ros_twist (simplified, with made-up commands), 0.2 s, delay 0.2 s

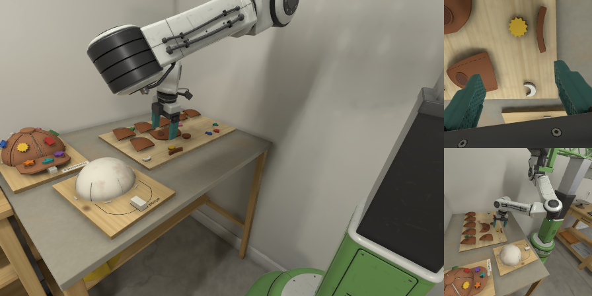R 640 89 961, 18 1 -98, -98 -4 -18, 83. Base. Camera 16 553 1304, 53 -71 -47, -77 -63 8

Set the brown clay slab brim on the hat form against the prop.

twist: {linear: {x: 0.140, y: -0.178, z: -0.039}, angular: {x: 0.01, y: -0.14, z: -0.03}}
gripper: {position: 0.083}
cmd_vel: {linear: {x: 0.000, y: 0.000}, angular: {z: 0.00}}
